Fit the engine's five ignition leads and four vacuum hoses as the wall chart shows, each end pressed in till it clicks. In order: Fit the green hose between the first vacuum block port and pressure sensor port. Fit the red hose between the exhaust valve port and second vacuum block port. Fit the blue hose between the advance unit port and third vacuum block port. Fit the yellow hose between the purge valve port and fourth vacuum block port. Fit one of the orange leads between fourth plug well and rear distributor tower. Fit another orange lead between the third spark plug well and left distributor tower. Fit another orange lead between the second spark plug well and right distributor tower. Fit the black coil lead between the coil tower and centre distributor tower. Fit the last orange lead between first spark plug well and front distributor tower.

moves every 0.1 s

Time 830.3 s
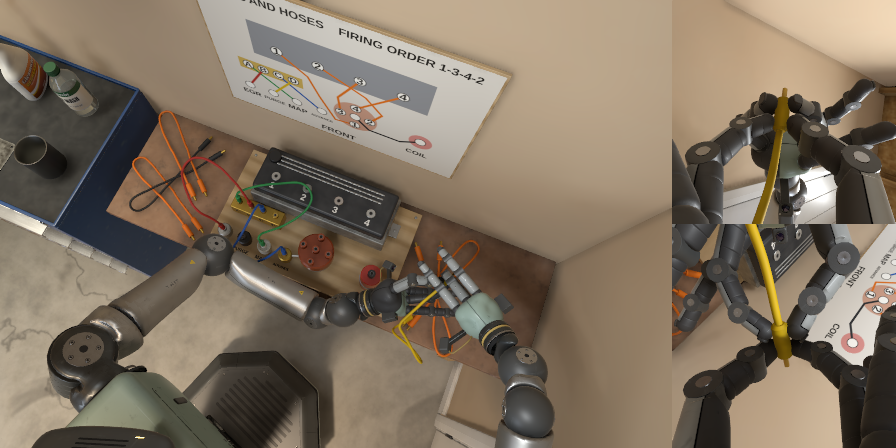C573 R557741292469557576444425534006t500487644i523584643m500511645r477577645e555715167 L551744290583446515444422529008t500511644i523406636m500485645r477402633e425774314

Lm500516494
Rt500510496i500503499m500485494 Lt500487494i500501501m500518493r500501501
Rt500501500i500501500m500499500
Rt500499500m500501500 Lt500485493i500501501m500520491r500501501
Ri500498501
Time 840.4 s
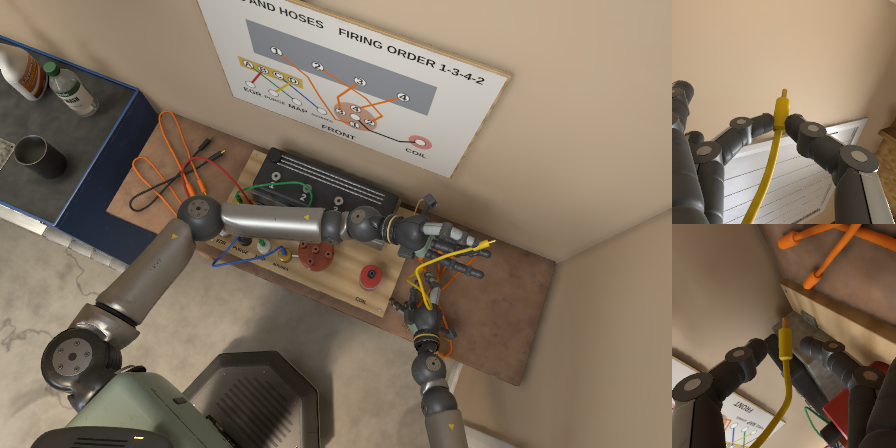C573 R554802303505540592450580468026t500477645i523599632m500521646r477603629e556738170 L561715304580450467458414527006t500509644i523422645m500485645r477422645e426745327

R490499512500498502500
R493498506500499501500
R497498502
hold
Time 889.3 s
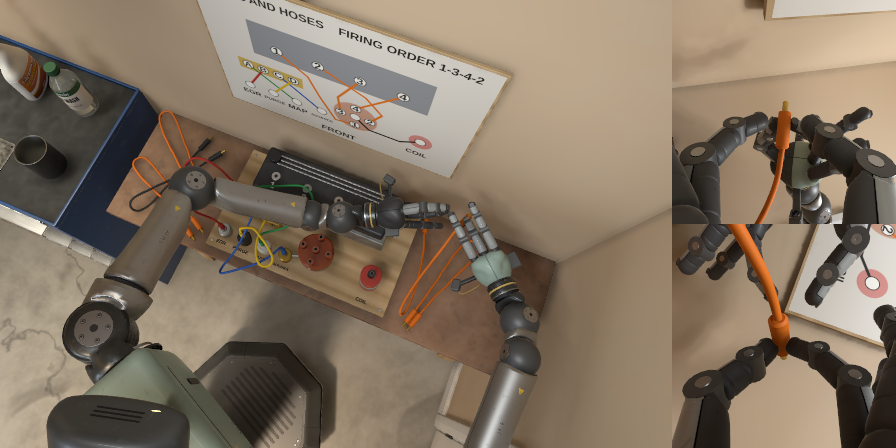C573 R574758326470517594460408504005t500486644i523577645m500509646r477589640e554744191 L559761336598479500479403486026t500523645i523397629m500479647r477401633e419747345

hold
R499499501
R498499502
hold
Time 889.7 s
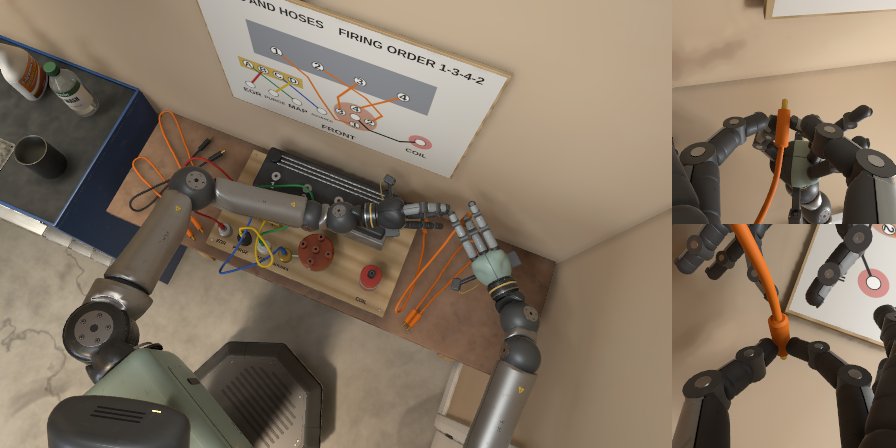C573 R574758327470517594460408504005t500486644i523577645m500509646r477589640e554744192 L559761336598479500479403486026t500523645i523397629m500479647r477401633e419747345

hold
hold
hold
L504498492501501499500
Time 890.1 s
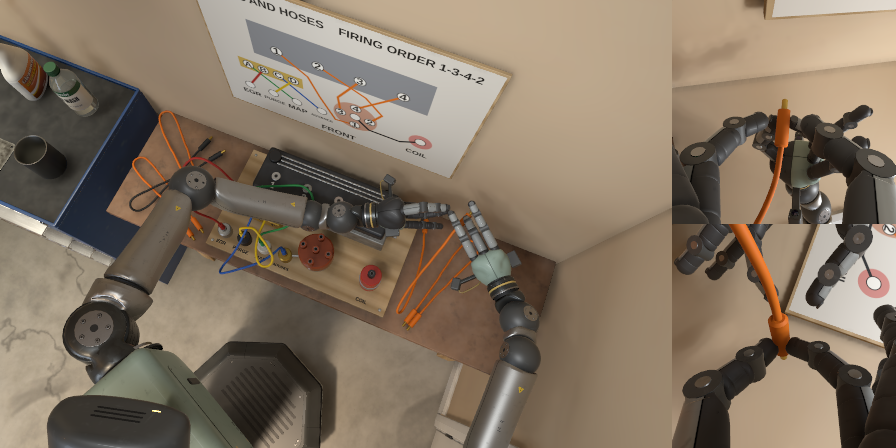C573 R574758327470518594460408504005t500486644i523577645m500509646r477589640e554744192 L559761336598479500479403486026t500523645i523397629m500479647r477401633e419747345

L510498485502502499500
L513499482
L512499484501501500500
L510499486
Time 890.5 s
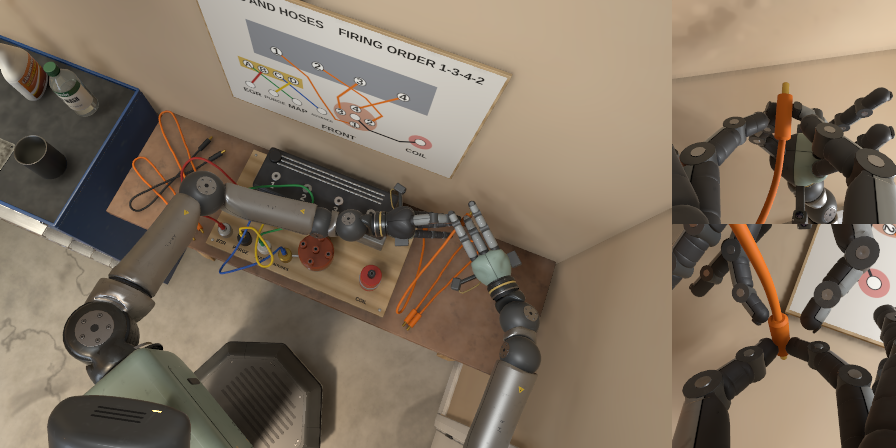C573 R574758327470518594460408504005t500486644i523577645m500509646r477589640e554744192 L565761329598478497478404485026t500523645i523397629m500479647r477401633e424749342

L508498490
L504499494
Rt500519491m500474485
Rt500515493i500502499m500479489r500501499
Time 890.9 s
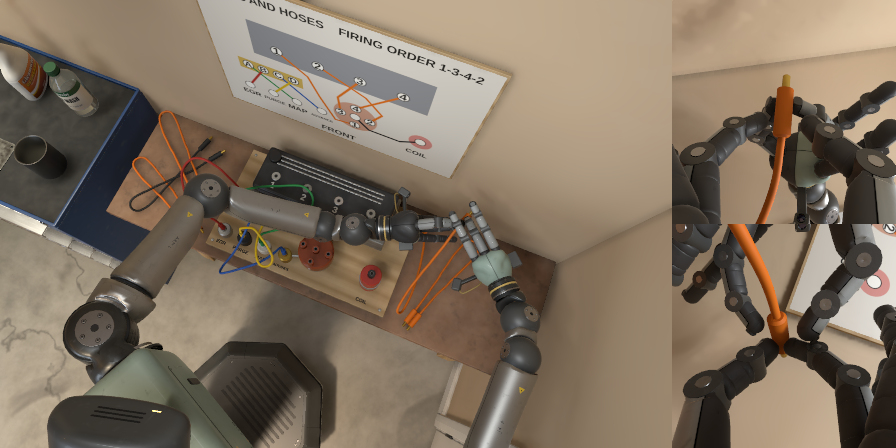C573 R575758327470517594460408504000t500490643i523577645m500502643r477589640e554744192 L567761327598478497478404485026t500523645i523397629m500479647r477401633e426749341

Rt500510496i500504498m500485493r500502498
Rt500508497i500506497m500489495r500503498
Rt500496502i500518490m500506503r500512491
Rt500500502i500522486m500503503r500515488 L499499500501500499500t500498500m500503500
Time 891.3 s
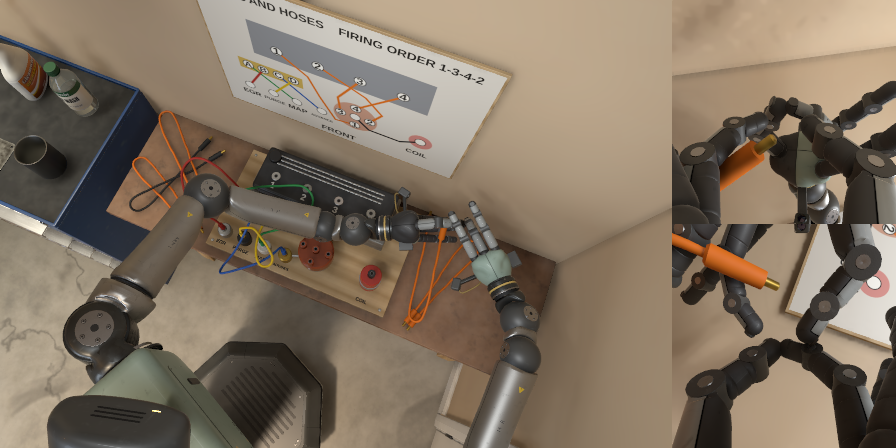C573 R574758327470517594460408504000t500489644i523589639m500504644r477593637e554744192 L567761327597478497478404484026t500523645i523397629m500479647r477401633e427749341

Rt500502502m500501503 L499501500502500498500t500495500m500505500
L499503500503500498500m500505500
Rt500505500 Lt500495500m500505500
Rt500505498m500495498r500504496 Lt500495500m500505500
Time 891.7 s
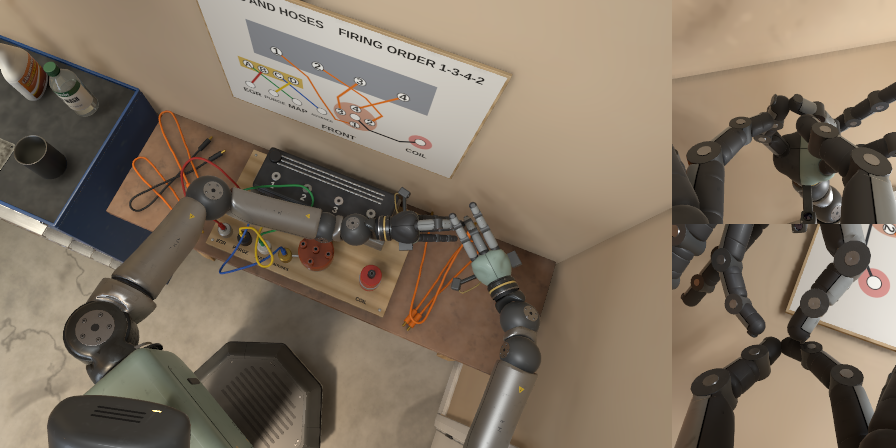C573 R574758327470518594460408504000t500490646i523602630m500504647r477598633e554744192 L567762327597476496476405482017t500519645i523397629m500484647r477401633e427751340

Rt500505498i500498502r500502498 Lt500495500m500505500
R498499499t500505498i500496503r500501500 Lt500495500m500505500
Ri500495504m500495498r500499500 Lt500495500m500505500
Lt500494500m500505500
